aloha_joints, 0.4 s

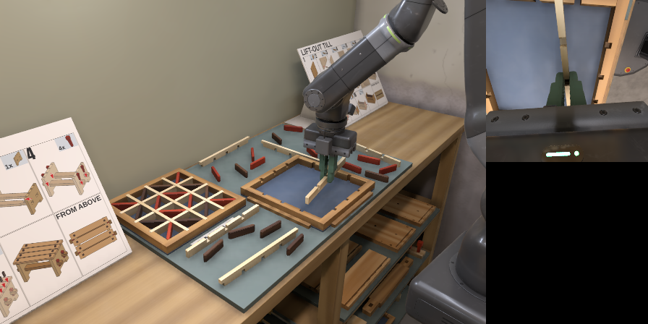R joints -13 30 106 -2 44 90, 454 16 71, 1 -3 -100, -97 -25 0, 7. Torso joints 487. Base. Camera -85 767 575, 66 -59 -46, -67 -74 -1
[-0.221, 0.518, 1.849, -0.040, 0.775, 1.563, 0.07, 0.487, 0.000, 0.000, 0.000]

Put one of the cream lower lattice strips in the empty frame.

[-0.243, 0.531, 1.881, -0.042, 0.735, 1.740, 0.00, 0.487, 0.000, 0.000, 0.000]
